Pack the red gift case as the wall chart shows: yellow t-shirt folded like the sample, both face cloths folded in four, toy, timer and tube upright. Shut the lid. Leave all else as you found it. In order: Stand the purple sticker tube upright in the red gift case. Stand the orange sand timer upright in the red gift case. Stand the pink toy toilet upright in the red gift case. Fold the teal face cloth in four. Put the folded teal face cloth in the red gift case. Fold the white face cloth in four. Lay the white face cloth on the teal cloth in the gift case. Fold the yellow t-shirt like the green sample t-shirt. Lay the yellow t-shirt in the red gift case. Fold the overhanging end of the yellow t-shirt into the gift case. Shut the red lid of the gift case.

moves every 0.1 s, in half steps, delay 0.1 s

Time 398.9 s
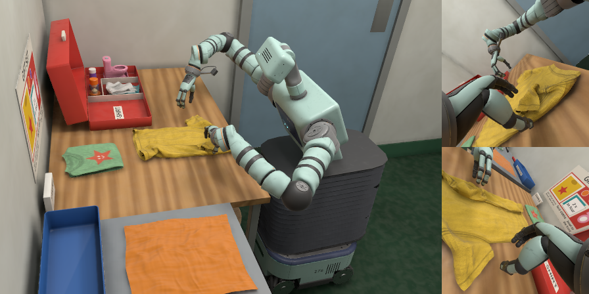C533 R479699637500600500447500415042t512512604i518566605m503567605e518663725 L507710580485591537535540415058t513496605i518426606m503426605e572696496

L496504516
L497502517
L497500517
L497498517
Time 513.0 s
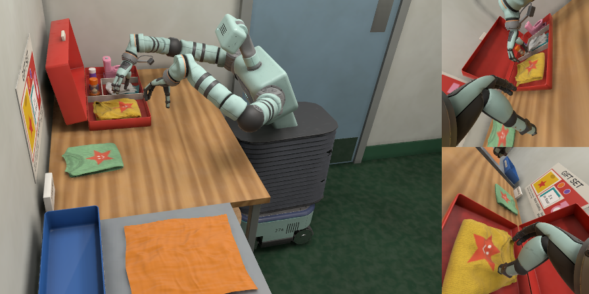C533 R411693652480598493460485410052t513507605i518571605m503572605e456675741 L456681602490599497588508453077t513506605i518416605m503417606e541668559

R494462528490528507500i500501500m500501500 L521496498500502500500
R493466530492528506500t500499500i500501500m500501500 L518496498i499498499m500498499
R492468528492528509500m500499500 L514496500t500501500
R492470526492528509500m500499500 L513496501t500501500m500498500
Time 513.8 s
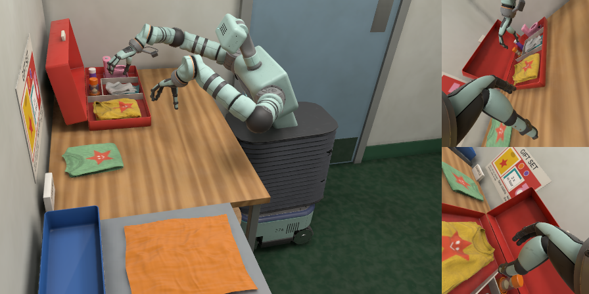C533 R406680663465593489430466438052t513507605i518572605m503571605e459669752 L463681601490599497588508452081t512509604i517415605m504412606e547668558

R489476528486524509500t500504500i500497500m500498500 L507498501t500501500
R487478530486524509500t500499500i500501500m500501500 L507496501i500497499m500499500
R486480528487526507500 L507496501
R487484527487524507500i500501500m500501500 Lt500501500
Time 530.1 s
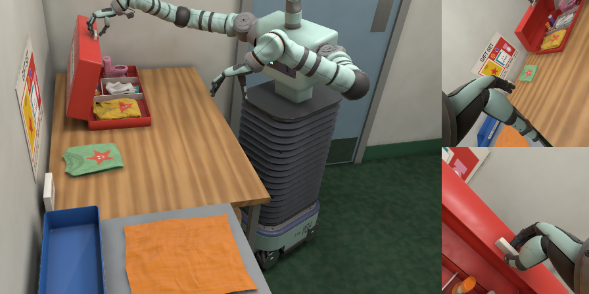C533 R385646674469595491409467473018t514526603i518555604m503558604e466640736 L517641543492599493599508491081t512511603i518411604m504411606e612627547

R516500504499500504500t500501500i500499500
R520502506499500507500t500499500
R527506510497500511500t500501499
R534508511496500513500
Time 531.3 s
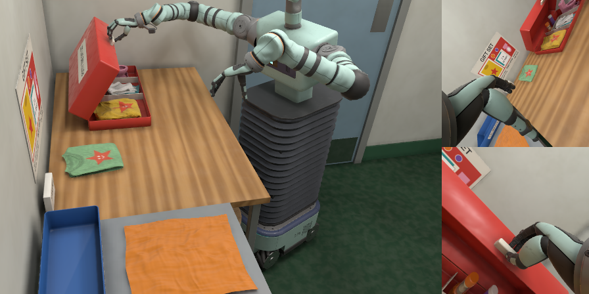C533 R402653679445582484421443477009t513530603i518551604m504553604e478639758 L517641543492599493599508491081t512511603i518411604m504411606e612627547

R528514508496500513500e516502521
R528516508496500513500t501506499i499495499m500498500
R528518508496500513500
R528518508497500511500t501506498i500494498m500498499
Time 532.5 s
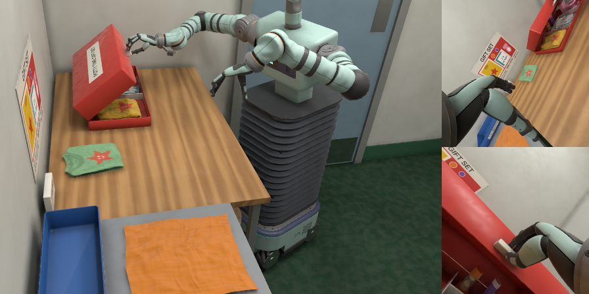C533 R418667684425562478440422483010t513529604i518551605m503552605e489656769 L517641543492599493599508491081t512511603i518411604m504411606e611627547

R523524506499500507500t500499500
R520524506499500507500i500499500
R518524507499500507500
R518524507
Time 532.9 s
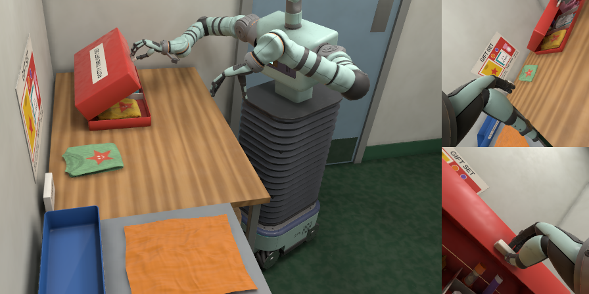C533 R422673685422558477444418484012t513527604i518550605m503552605e493662770 L517641543492599493599508491081t512511603i518411604m504411606e611627547

R518524507499500504500t501502500m500499500
R516518504t501503500
R511512503
R506506503
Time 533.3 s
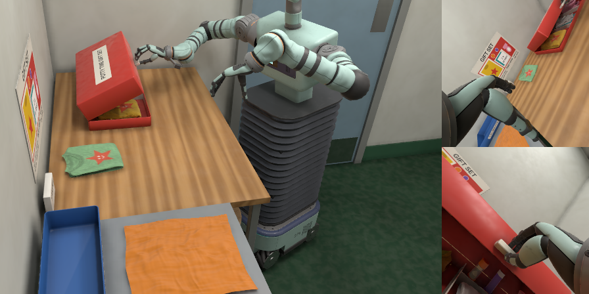C533 R425677686421556477446417484011t513528604i518551605m503551605e496666771 L517641543492599493599508491081t512511603i518411604m504411606e611627547

Ri500499500
Rt500501500
hold
R501496501499500501500
hold
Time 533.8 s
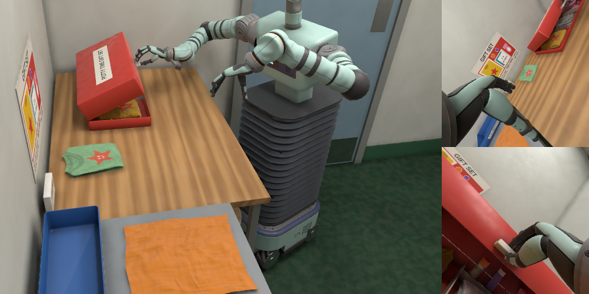C533 R425678686420556477446417485011t513527605i518550606m503551605e496667771 L517641543492599493599508491081t512511603i518411604m504411606e611627547

Rt500501499
R503498500e494494497
R503500500e494496497
R504504501500500503500
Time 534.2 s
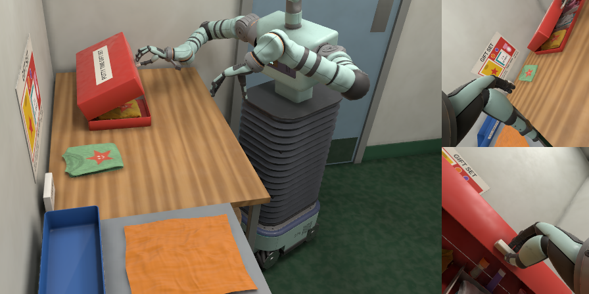C533 R425678686420556476446417485011t513527604i518550606m503551605e496666771 L517641543492599493599508491081t512511603i518411604m504411606e611627547

R507512501t500501500
R509514503500500503500
R509514503
R509516503500500503500
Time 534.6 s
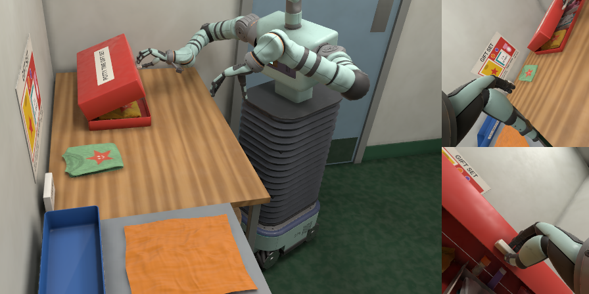C533 R426681686419554477448416485012t513526604i518550606m503551605e497669771 L517641543492599493599508491081t512511603i518411604m504411606e611627547

R509518503499500504500
R509518503
R506516503
R506516503499500501500
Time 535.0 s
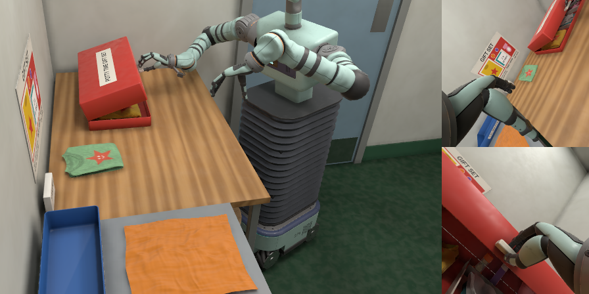C533 R428686687418553476450415485012t513526604i518550606m503551605e500673771 L517641543492599493599508492081t512511603i518411604m504411606e611627547

R509516503
R509516503e503506497
R506516503500500503500
R506516503t500501500
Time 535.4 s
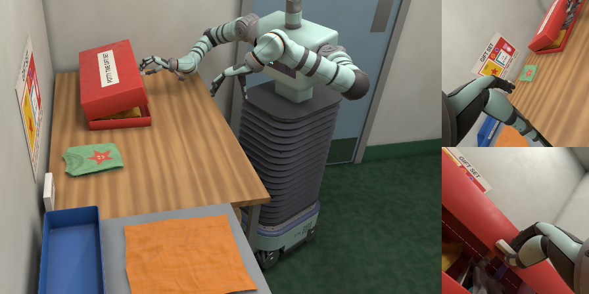C533 R429690687418552476450414486012t513526604i518550606m503551605e501674771 L517641543492599493599508492081t512511603i518411604m504411606e611627547

R509518503t500501500
R507518501t500499500i500501500m500501500
R506518503499500501500
R506516503
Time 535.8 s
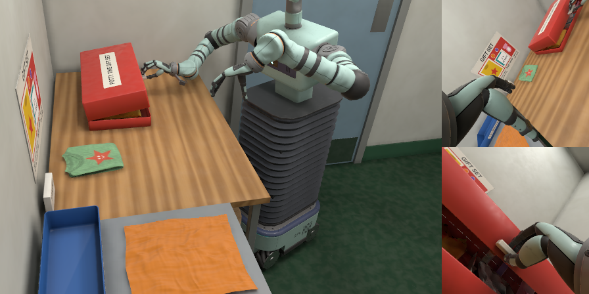C533 R430695687417550476452414486014t513525605i518551606m503552605e503678770 L517641543492599493599508491081t512511603i518411604m504411606e611627547

R506514503
R504512501
R504510501
R504508501
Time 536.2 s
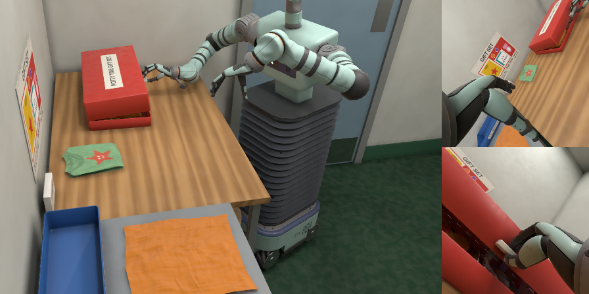C533 R431698688417550476452414486015t513524605i518551606m503552605e505680770 L517641543492599493599508491081t512511603i518411604m504411606e611627547

R504506501e496500499
R504506501t500502499
R504506501
R504506501i500501500
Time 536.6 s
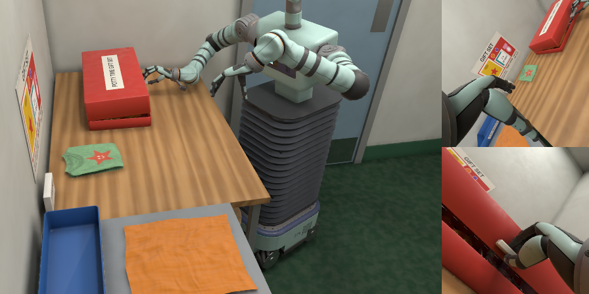C533 R431701688417550476452414486015t513525604i518551606m503552605e505681770 L517641543492599493599508491081t512511603i518411604m504411606e611627547

R504506501
R504506501
R504508501
R503508500
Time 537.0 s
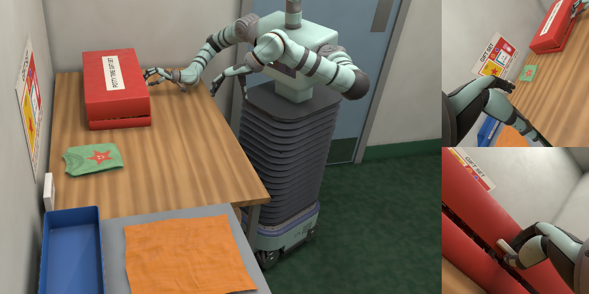C533 R432703688417550476452413486015t513525604i518553606m503553605e506682769 L517641543492599493599508491081t512511603i518411604m504411606e611627547

R501508501t500500501i500499500
R501508501
R501506501
R501504501500500500500i500497499
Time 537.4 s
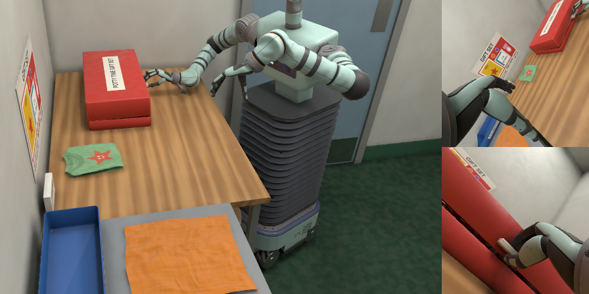C533 R432704688417550476452413486016t513525605i518554606m503554605e506683769 L518641543492599493599508491081t512511603i518411604m504411606e611627547

hold
Ri500496499
Ri500495499m500497499
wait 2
Ri499494499m500496499
R501504501501500499500i499494498
R501504501501500496500
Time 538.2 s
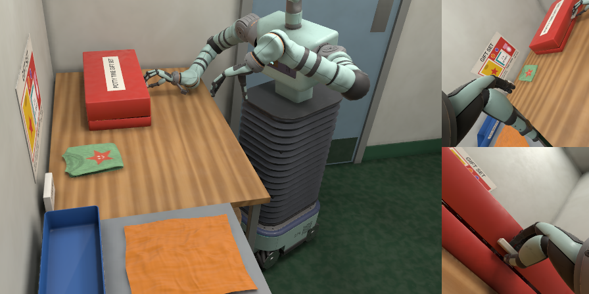C533 R432704688417550476452413486016t513525605i518553606m503554605e506683769 L517641543492599493599508491081t512511603i518411604m504411606e611627547

R501504501
R501504501501500496500
R501506501501500496500i500495498
R503506503501500496500m501497498
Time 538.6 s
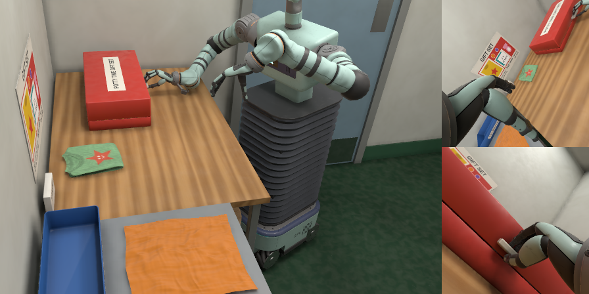C533 R432705688418552476450414486015t513525605i518552605m503553605e506683769 L517641543492599493599508492081t512511603i518411604m504411606e611627547

R503506503501500496500
R501506501501500496500i499494499
R501506501501500496500
R501506501501498496500m500495499
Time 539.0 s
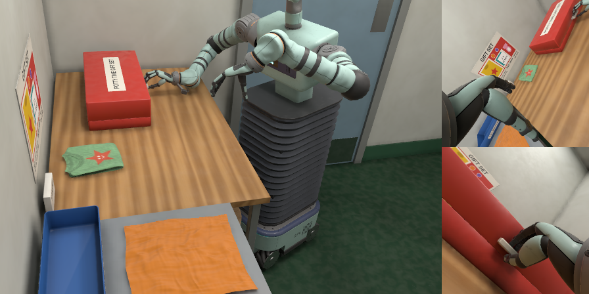C533 R432706688419554477448416485017t513525605i518554606m504555605e506682769 L518641543492599493599508491081t512511603i518411604m504411606e611627547

R501508501
R501508501501500496500i500492498m500494499
Ri500491497m500493498
Rm500492498
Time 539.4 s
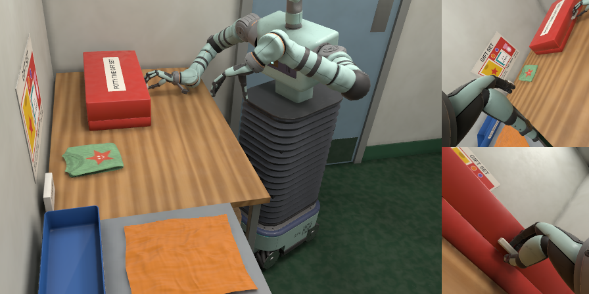C533 R433706688420555477448416484017t513525605i518554606m504556606e506682769 L518641543492599493599508491081t512511603i518411604m504411606e611627547

Ri500490497
Rm500491497
Ri499489497
Rm500491497
hold
R501506501t500499500
R501502501
R501500501i500491497
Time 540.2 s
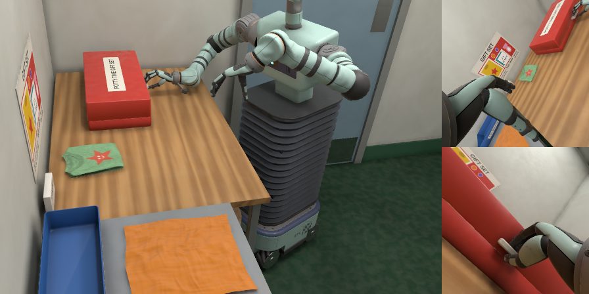C533 R433706688420555477447416484016t513525605i518553606m503554606e506682769 L518641543492599493599508492081t512511603i518411604m504411606e611627547

R504498501
R507498501t500498499i500494497m500495497
R509498503
R511498503t500497500i500499499m500499498e499496501
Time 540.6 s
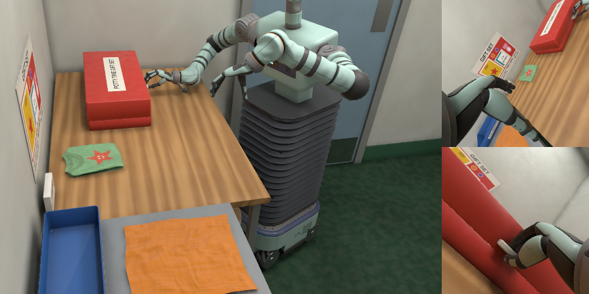C533 R433705688420555477447417484014t513523604i518550604m503551604e506681770 L517641543492599493599508492081t512511603i518411604m504411606e611627547

R513498504t500497500i500503499m500502499
R514498506t500496500i500506500m500506500 L501498501
R516496507501500499500t500496500i499508500m500508501
R518490507503500497500i499508501m500508502
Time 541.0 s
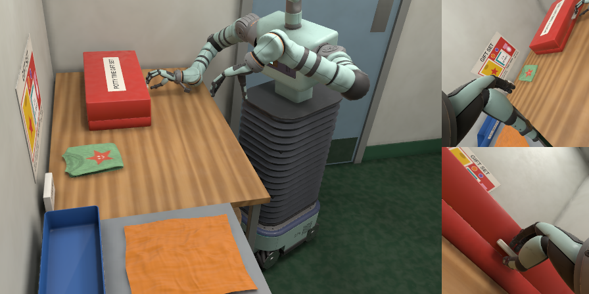C533 R436705689421556477446417484023t513519604i518555604m503555603e507680771 L517641543492599493599508491081t512511603i518411604m504411606e611627547

R521486507504498496500t500496500i500508501m500508502
R523486506503498494500t500496500i500506501m500506501
R524484507503498494500t500495500i500506501m500506501
R523484508504498496500t500496500
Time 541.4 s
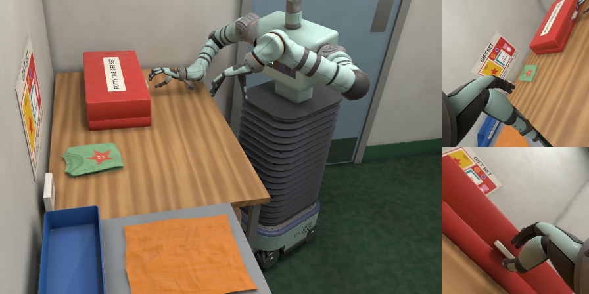C533 R441703690423560477443420481036t513515604i518564605m503564605e509677774 L517641543492599493599508491081t512511603i518411604m504411606e611627547

R517488506t500497500i500503500
R511492503e496492501
Re494494500
hold
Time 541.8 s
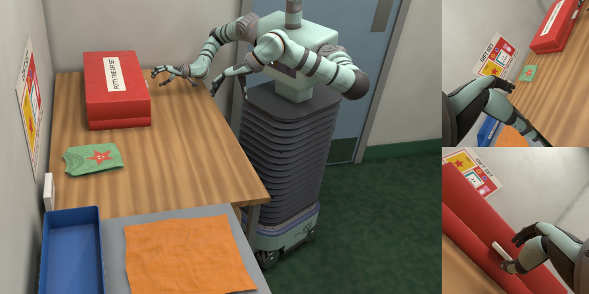C533 R443701691424561478442421480041t513513604i518566605m503566606e509674776 L517641543492599493599508491081t512511603i518411604m504411606e611627547

hold
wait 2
R500492500501500496500t500499500m500501500
R500484500503500491500t500498500i500502500m500502500
R501474499504500484500
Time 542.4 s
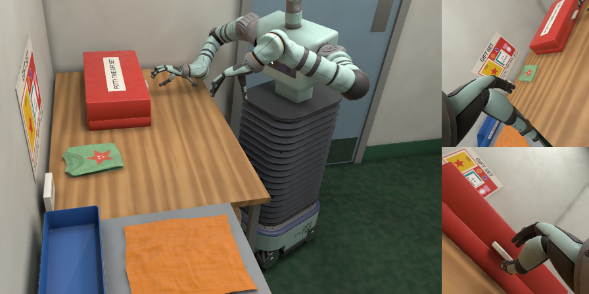C533 R443701691425563478441422479042t512512604i518567605m503566606e508673776 L517641543492599493599508491081t512511603i518411604m504411606e611627547

R501464496506500480500t500498500i500502500m500502500
R501456493507500479500t500498500i500502500m500502500
R501454493507500476500t500498500m500502500e465454496
R501454490507500476500t500497500i500503500m500503500e460450492
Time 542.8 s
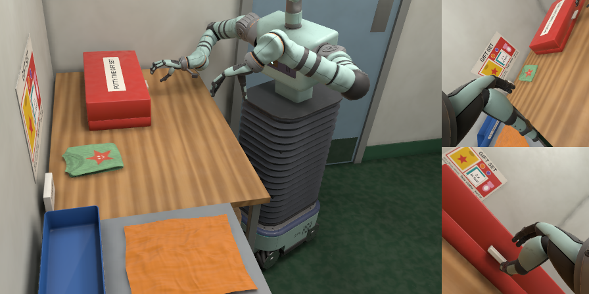C533 R443693690436575481430433476046t512510604i518569605m503569606e502664776 L517641543492599493599508491081t512511603i518411604m504411606e611627547

R501454487508498477500i500502500e460446489
R500450483508496480500t500495500i500504500m500505500e460442486
R500448480508496480500t500498500i500502500m500502500e459440479
R498446473508496480500t500495500i500505500m500505500e456436473
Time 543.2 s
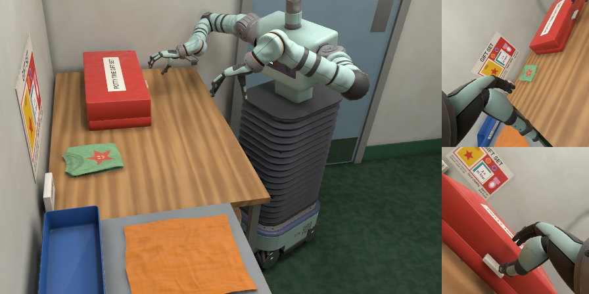C533 R443684686450585485420448471054t512506604i518572605m503573606e493651774 L517641543492599493599508492081t512511603i518411604m504411606e611627547

R497446469507496482500t500498500i500502500m500502500e457432469
R497446466507496482500t500494500i500506500m501506500e460422461
R498450465508494480500t500498500i500502500m501502500
R503452463507494484500t500494500i500505500m500505500
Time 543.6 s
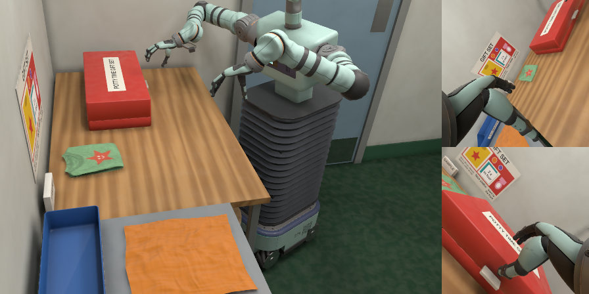C533 R443673679463592489415462465062t512502605i518577605m503577606e485634766 L517642543492599493599508492081t512511603i518411604m504411606e611627547

R507452462504494490500t500497500i500502500m500502500
R511452458504492493500t500495500i500505500m500505500
R515454450504490493500i500503500m500503500
R517456443504490493500t501496500i500504500m500504500
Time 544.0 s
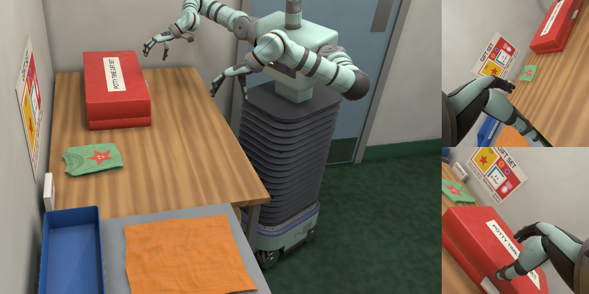C533 R444663670471595492414470459072t512497605i518581605m504581606e477633757 L517641543492599493599508492081t512511603i518411604m504411606e611627547

R521458439503490494500
R524462439503490494500t500497500i500503500m500504500
R524466442503492494500t500498500
R522472446503492497500t500498500i500502500m500503500
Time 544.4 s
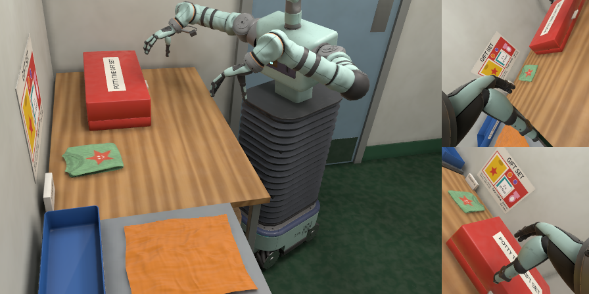C533 R448655656477597493415477452080t513493604i518586605m503585606e468638741 L517641543492599493599508492081t512511603i518411604m504411606e611627547

R521478450501492499500t500498499i500502499
R521480450501494499500
R521482450501494499500t500499500m500502500
R521484450500492500500
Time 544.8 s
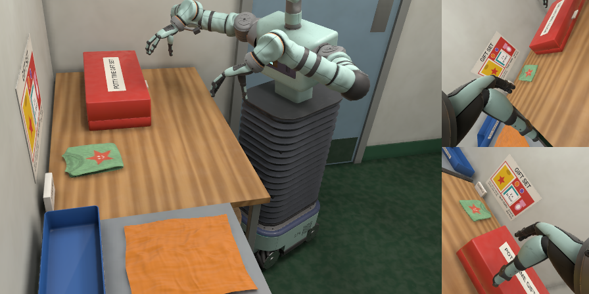C533 R453651645479598494418479447081t513491603i518585605m503587606e464638727 L517641543492599493599508492081t512511603i518411604m504411606e612627547

R524486450500492500500t500499500i500504499
R524488453500494500500e494506441
R521490459500494500500m500501500
R517494472500496500500
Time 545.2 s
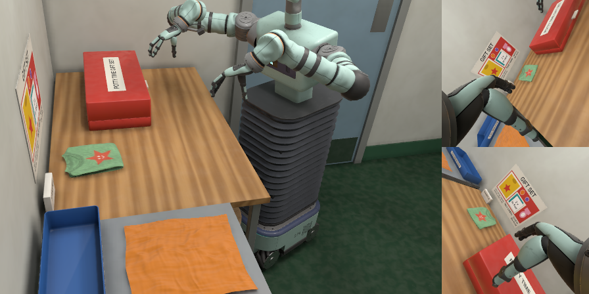C533 R457649634480598494421480443081t513490603i518588605m503589606e462637715 L517641543492599493599508492081t512511603i518411604m504411606e612627547

R511498483500498500500
R506496491
hold
hold
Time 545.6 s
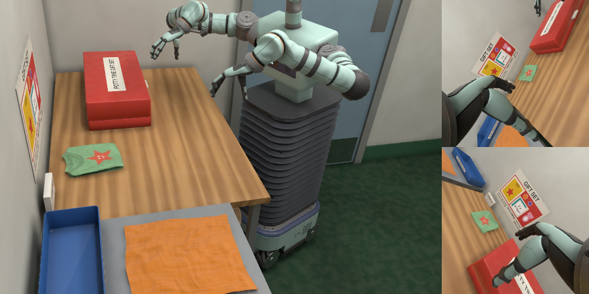C533 R459649630480598494421480441081t513490603i518588605m503589606e462637712 L517641543492599493599508491081t512511603i518411604m504411606e612627547

hold
hold
hold
R501498504
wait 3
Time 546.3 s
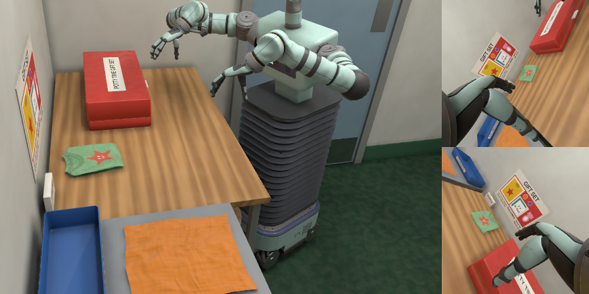C533 R459649630480598494421480441081t513490603i518588605m503589606e462637712 L517641543492599493599508492081t512511603i518411604m504411606e612627547

hold
hold
hold
hold
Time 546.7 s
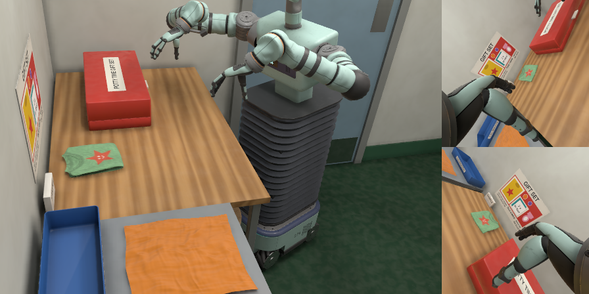C533 R459649630480598494421480441081t513490603i518588605m503589606e462637712 L517641543492599493599508491081t512511603i518411604m504411606e612627547

hold
hold
hold
hold
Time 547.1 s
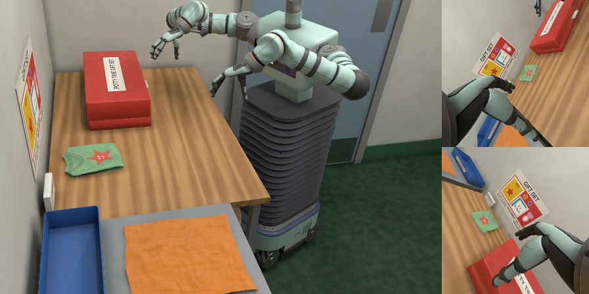C533 R459649630480598494421480441081t513490603i518588605m503589606e462637712 L517641543492599493599508491081t512511603i518411604m504411606e612627547

done
